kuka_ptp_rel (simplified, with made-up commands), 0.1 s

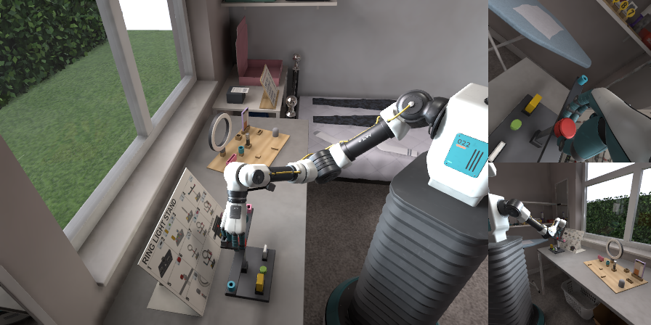R joints 36 30 75 53 -87 -44, 563 -377 182, 0 0 -100, 75 66 0, 29, tips 15 24 124, 24 68 125, 7 69 125, -10 40 66, -21 39 59. Torso joints 451. Base. Camera 926 125 1002, -48 -61 -63, -76 64 -4

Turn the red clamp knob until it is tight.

GRIP(10.6)
SET_thumb({thumb_x 1.5, thumb_y 10.4, thumb_z -6.3})
SET_index({index_x -0.3, index_y -5.4, index_z -2.3})
SET_middle({middle_x -0.1, middle_y -5.4, middle_z -2.4})
